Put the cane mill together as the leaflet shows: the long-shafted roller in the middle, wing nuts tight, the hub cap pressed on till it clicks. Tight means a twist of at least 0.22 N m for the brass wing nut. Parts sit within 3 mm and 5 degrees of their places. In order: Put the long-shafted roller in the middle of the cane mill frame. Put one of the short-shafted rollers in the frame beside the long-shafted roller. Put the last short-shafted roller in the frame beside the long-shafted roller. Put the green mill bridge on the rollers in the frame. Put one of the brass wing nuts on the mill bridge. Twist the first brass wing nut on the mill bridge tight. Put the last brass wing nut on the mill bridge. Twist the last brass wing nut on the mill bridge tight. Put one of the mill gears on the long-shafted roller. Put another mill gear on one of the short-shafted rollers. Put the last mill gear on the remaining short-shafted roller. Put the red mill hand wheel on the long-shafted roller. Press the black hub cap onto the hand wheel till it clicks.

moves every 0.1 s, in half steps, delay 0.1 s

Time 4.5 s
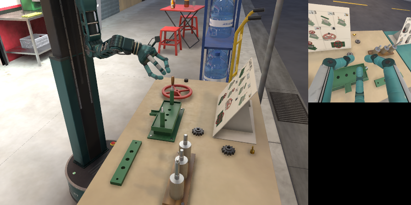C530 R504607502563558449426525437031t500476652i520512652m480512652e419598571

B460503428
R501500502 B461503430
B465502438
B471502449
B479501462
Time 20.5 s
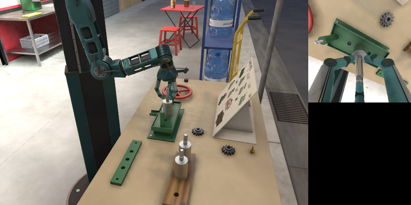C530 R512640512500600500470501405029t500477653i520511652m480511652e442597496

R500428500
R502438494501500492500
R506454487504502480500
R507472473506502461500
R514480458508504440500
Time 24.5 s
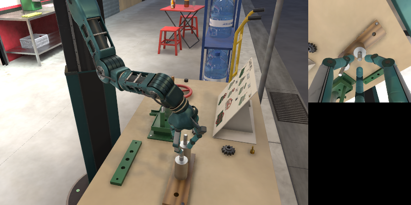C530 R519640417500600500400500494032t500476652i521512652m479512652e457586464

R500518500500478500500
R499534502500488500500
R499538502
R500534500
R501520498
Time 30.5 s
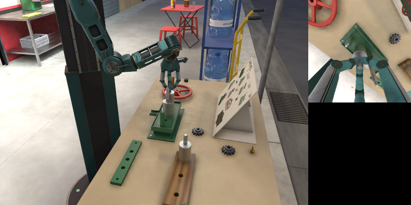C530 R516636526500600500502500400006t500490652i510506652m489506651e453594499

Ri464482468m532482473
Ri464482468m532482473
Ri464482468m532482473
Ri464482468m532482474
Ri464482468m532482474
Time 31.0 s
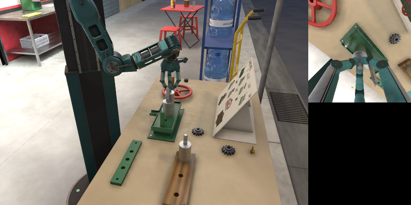C530 R516636526500600500502500400006t500490652i510506652m489506651e453594499

R498494499t499529480i464482468m532482474
R497496497501500498500t499529480i464482468m532482473
R494498493t499529480i464482468m532482473
R495498491501500498500t499529480i464482468m532482473
R496502494501500498500t499529480i464482468m532482473
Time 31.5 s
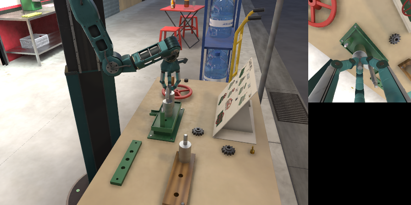C530 R516636525501600500501500400006t500490652i510506652m489506652e452594499

R496504498t499529480i464482468
R497504501t499529480i464482468m532483474
R499504502t499529480i464482468
R500504500t499529480i463482468
R498504499t499529480i463482468
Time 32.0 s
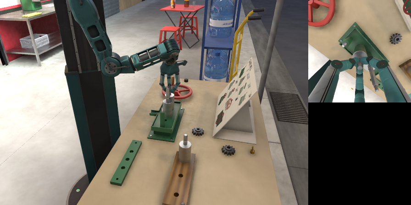C530 R516639525501600501501501400006t500490652i510506652m489506652e451594499

R498504499t499529480i463482468
R498504499t499529480i463482468
R498502499t499529480i463482468m531483474
Rt499529480i463482468m531483474
R498502499t499529480i463482468m531483474
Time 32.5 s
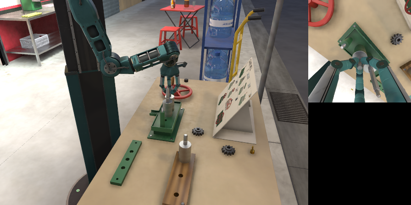C530 R516641525502600501501501400006t500490652i510506652m489506652e451594499

Rt499529480i463482467m531483474
Rt499529480i463482467m531483474
R498508499t499520488i474488481m522488485
Rt500505498i493497497m506497498
R498506499t500499500i501500500m499500500
R498506499t500499500m499501500
Rt500498500i501501500m499501500
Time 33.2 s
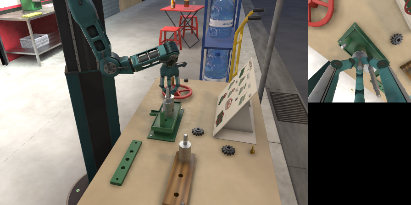C530 R516641525502600501501501400009t500489652i511507652m488507652e451594499

R500502500t500498499i501501499m498501499
Rt500492500i505503500m494504500
Rt500491500i508504500m492505500
Ri506503501m495503501
R500500500
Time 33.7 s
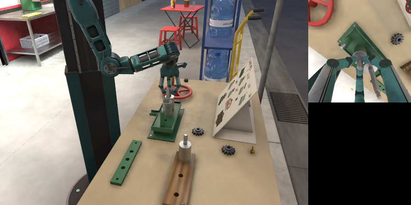C530 R516642525501600501501501400022t500481652i516509652m483510652e451595499

R500492500t500497500i502501500m498501500
R500468500i502501500
R501442498502502494500m499501500
R500426496508504477500
R497424492513504460500
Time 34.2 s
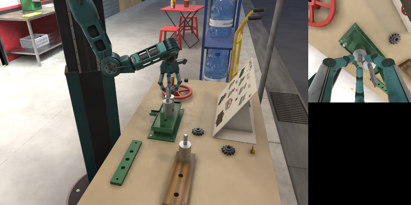C530 R516635524503600501501501400032t500476652i521512653m479512652e451594499

R495436487519504441500
R496450483522504429500
R499458478522506424500
R504460471520510428500
R511456455514514441500
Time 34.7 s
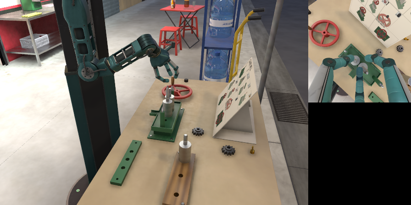C530 R517619521553583516502517402032t500475652i521512653m479512652e425598496

R518458434507522459500
R523472405502532479500
R524492384501538494500
R521514374503542499500
R515534374506546501500
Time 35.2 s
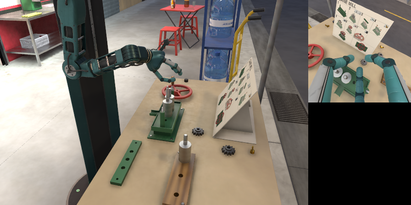C530 R522610501579561505487524404032t500475652i521512653m479512652e413597500

R512546377509546499500
R508554379512546498500
R505560381514548497500
R504562384516548498500
R503558390521546507500
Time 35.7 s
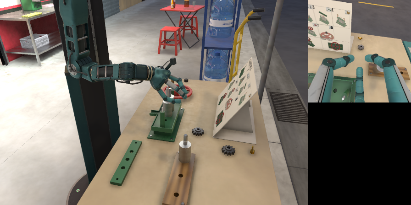C530 R525621468576561479451534420032t500475652i521512653m479512652e418597502

R506550405526542520500
R507538427533534540500
R508526447537526555500
R507518457540524563500
R507514464540524563500
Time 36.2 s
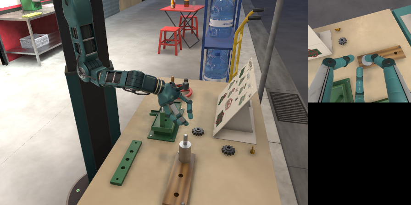C530 R525634445549584476420533450032t500475652i521512653m479512652e432598492

R506510470538524560500
R504510476532522553500
R501512487521516533500
R500514496509510515500
R499510502
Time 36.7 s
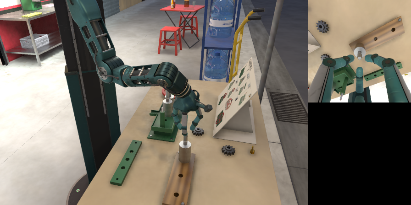C530 R525638438502600499404502473032t500475652i521512653m479512652e455590474

hold
hold
hold
hold
hold
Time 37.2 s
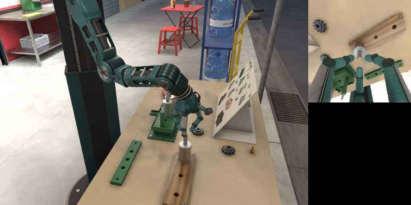C530 R525639439500600500403500475032t500475652i521512653m479512652e456590474

hold
R500502500
hold
R500500500
hold
hold
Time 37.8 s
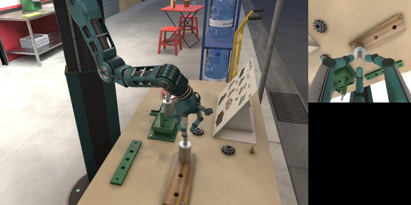C530 R525639438500600500403500475032t500475652i521512653m479512652e456590474

R498522499
R497540501500502500500
R497544501
R500536500
R500522500
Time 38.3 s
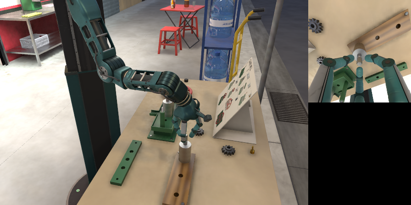C530 R525647439500600500403500476032t500475652i521512653m479512652e456590474

hold
hold
hold
Rt500505500i495497500m504498500
hold
Rt500505500i495497500m504498500
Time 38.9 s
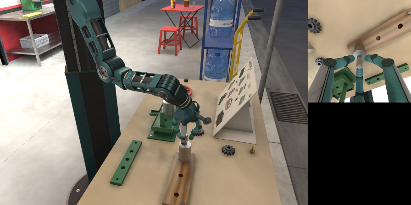C530 R525648439500600500403500476030t500477652i520512653m480512652e455590474

Rt500505500i495497500m504498500
Rt500505500i495497500m504498500
Rt500505500i495497500m504498500
Rt500505500i495497500m504498500
Rt500499500i499499499m504498500
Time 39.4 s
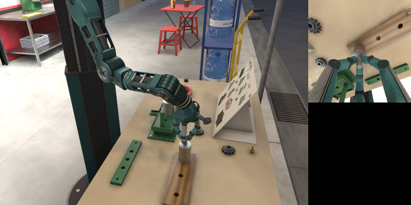C530 R525648439500600500403500476014t500485653i512507653m486508652e455590474

Rt500499500m504498500
Rm504497500
Rm505497500
Rt500507497i492495496m507496496
Rt500518491i478487486m520488485
Rt500527483i467481473m531482471
Rt500522486i472484478m527485477
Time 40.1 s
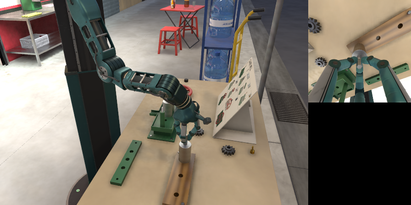C530 R525649439500600500403500476008t500486652i511506652m491505652e455590474

Rt500520488i475486481m524486481
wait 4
R502496501
hold
hold
R500476500t500524485i470483475m529484475
R499458502t500526483i467482472m531482472
R501454509498498499500t500527482i466481470m532482470
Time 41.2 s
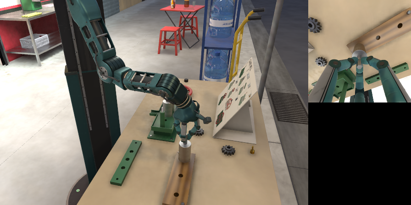C530 R525648439500600500403500476007t500487652i510506652m492505652e455590475

R498456525500494500500m532482470
R497462549500492500500m532482470
R498464571500490500500
R498466591500488500500
R496462601500486500500
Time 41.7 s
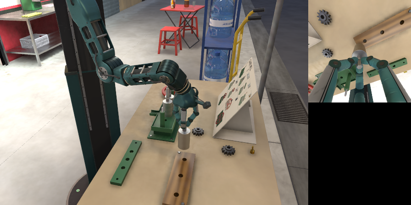C530 R525638450500600500405500470006t500487652i510506652m492505652e453592479

R493462603501486498500
R488466604501486498500
R477472603500486500500i465481470
R467478601502486501500i465481469m532482471
R456488597502488501500
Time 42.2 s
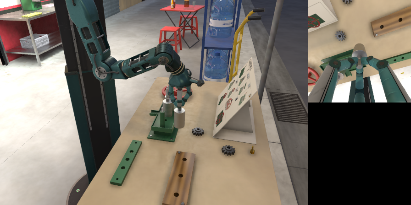C530 R522632478500600499409500458006t500487652i510506652m492505652e447595489

R448498591503488499500
R446506575501490498500
R452510556500492500500i465481469
R469510532500494500500i465481469
R483510514i465482469m532482471
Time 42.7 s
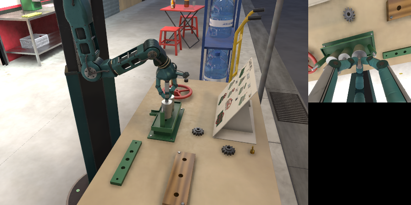C530 R509634498500600499414500449006t500487652i510506652m492505652e433598495

R494504504i465482469m532482471
R497498501i465482469m532482471
Ri465482469m532482471
Ri465482469m532482471
Ri465482469m532482471
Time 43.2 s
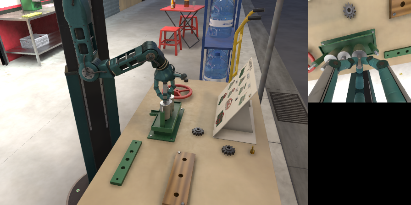C530 R508636499500600500414500449006t500487652i510506652m492505652e430598496

Ri465482469
Ri465482469
Ri465482469
Ri465482469
Ri465482469
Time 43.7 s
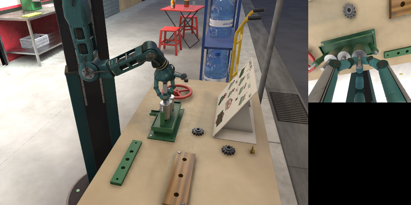C530 R508636499500600500414500449006t500487652i510506652m492505652e430598496

R497494501i465482469
Ri465482469m532482472
Ri465482469m532482472
Ri465482469m532482472
Ri465482469m532482472
Ri465482468m532482472
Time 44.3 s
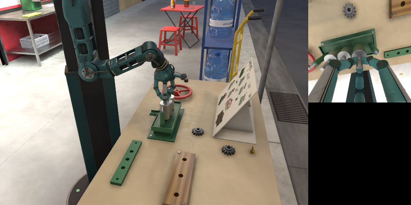C530 R508636499500600500414500449006t500487652i510506652m492505652e430598496

R498494504i465482468m532482472
R501494507499498497500i464482468m532483472
R502496510i464482468
R499500506499498497500i464482468m532483472
R498504504i464482468m532483472
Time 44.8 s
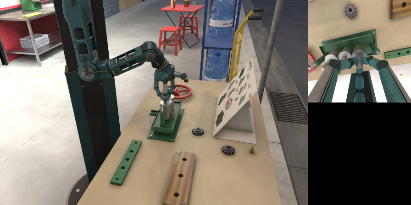C530 R509637500501600499415501448006t500487652i510506652m492505652e430598496

R497504501i464482468m532483472
R498504499i464482468m532483472
R498504499i464482468m532483472
R499504502i464482468m532483472
R499504502i464482468m532483472
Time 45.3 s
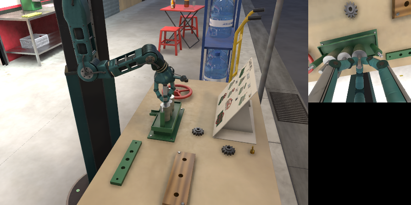C530 R509639500502600499415501448006t500487652i510506652m492505652e428598496

R497504501i464482468
R498502499i464482468
R498500499i464482468m532483473
Ri464483468m532483473
Ri464483468m532483473
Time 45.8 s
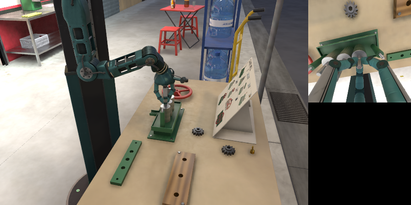C530 R509641500502600499415501448006t500487652i510506652m492505652e428598496

Rt499527482i464483468m532483473
R498506499t500519489i474488481m522488484
Rt500505498i493497497m506497497
R498504499t500499500i501500500m499500500
R498502499t500499500
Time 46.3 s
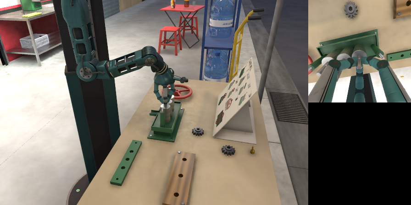C530 R509641500503600499415502448008t500486652i511506652m491505652e428598496

Rt500498500i501501500m499501500
Ri501501500m498501500
Rt500493500i506504500m492505500
Rt500492500i507504500m491505500
Rt500495500m493504500
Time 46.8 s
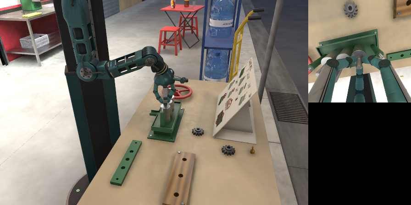C530 R508642500502600499415501448019t500480652i515509652m486508652e428598496

Rt500499500
R502492501t500497500i504502500m496502500
R502470501t500492500i508505500m492505500
R500454496501502498500t500486500i512507500m488507500
R496460483504502495500t500484500i515509500m485509500
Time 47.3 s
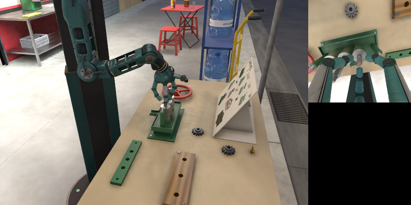C530 R509638500502600499415501448039t500472652i524514652m476514652e428598496

R492476462508504486500t500484500i515509500m485509500
R487492429514508471500
R479500402515510459500
R474508389512514451500t500498500
R470516387508516447500
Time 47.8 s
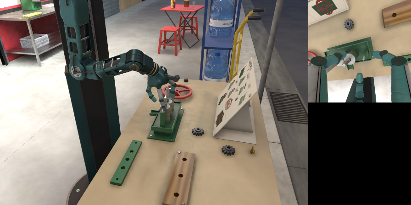C530 R506633484526596509415527454076t500453652i540523652m460523652e420597499

R466528387501522448500
R459540387496526453500
R447556395494532473500
R437566408495536496500
R429576428501538524500
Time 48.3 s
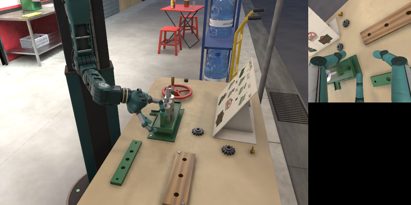C530 R495643455560580498423558473077t500453652i541524652m459523652e420596511

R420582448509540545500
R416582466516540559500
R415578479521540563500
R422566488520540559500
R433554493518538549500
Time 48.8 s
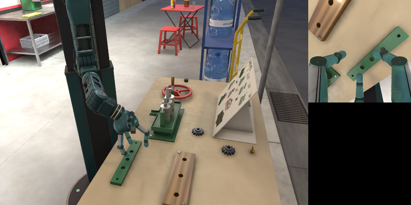C530 R473664444520598494403520510078t500453652i541524652m459523652e422596510

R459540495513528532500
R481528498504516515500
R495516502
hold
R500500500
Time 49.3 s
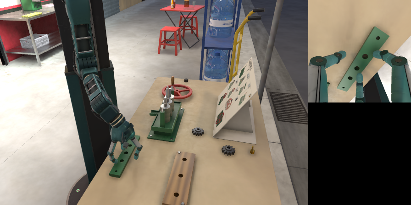C530 R465672443500600500404500528078t500453652i541524652m459523652e423597507

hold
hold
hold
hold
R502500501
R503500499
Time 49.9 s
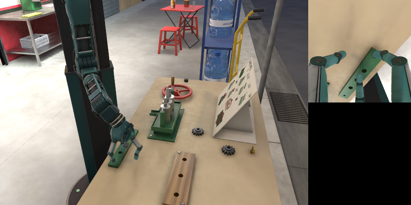C530 R465672443500600500404500528078t500453652i541524652m459523652e423597507

hold
hold
hold
R480490487497502497500
R457480473492504494500
R435474455481508488500
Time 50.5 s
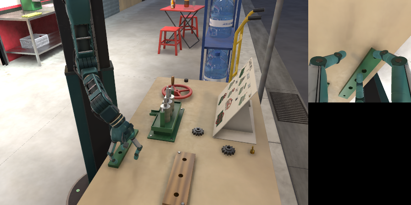C530 R463671442501600499404501528078t500453652i541524652m459523652e423597507

R422472438468510482500
R413472428458512482500
R409476428452512486500
R406478429447514492500
R403478432442518497500
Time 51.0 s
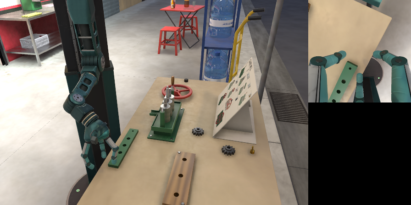C530 R443664426514594469409524532078t500453652i541524652m459523652e430596512

R399480441444520500500
R393480450446524503500
R389480459456528507500
R386478471468530508500
R386478492482534506500
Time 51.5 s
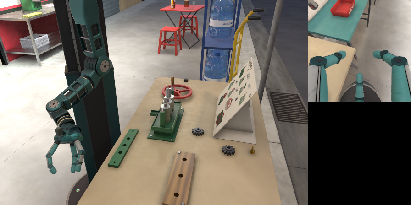C530 R415657410504568427415541534078t500453652i541524652m459523652e435597505

R387476510495540502500
R399476533499544493500
R413476545499548487500
R436478542499548493500
R456480527500546500500
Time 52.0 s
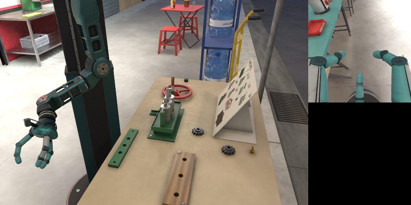C530 R386651414478563425433546558078t500453652i541524652m459523652e437597503

R467484510501536503500
R470486498500524504500
R480492496501514503500
hold
hold
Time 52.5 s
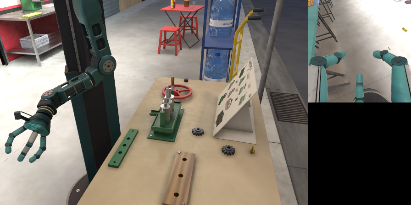C530 R376647418457562434452546575078t500453652i541524652m459523652e441596507

hold
hold
hold
B498500503
B492500510
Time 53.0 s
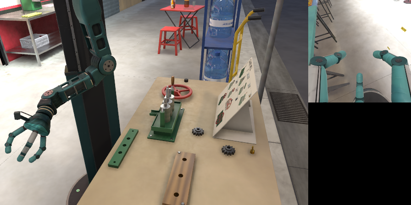C530 R376647418457562435452546575078t500453652i541524652m459523652e442596507

B484500522
B475499535
R500496504 B466498547
B458498556
B452497563
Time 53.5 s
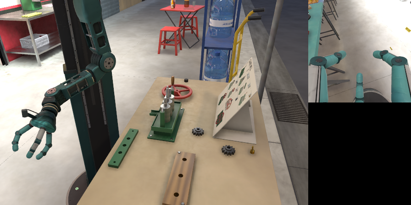C530 R383647423463563431445545570078t500453652i541524652m459523652e439596518

R499500502 B448496570
R500500500500498500500 B444496576
B441496578
R497500500 B440495580
B440495580
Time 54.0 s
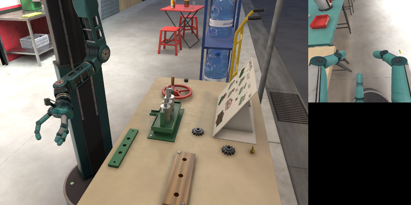C530 R398647442483562424428545553078t500453652i541524652m459523652e427596549

B441495577
B443496573
B447496568
B453497561
B460497552
